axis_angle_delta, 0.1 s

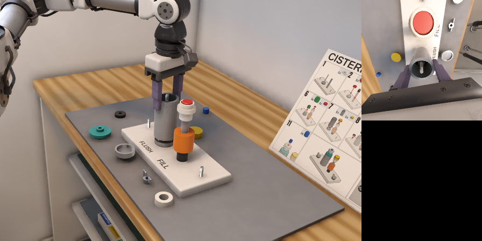R 657 11 149, 0 0 -100, -97 -25 0, 56. Base. Camera 161 -782 595, 50 73 -47, 84 -53 7

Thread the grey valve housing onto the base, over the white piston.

position: 0.0 0.0 -0.1; gripper: 5.0
base: 0.0 0.0 0.0
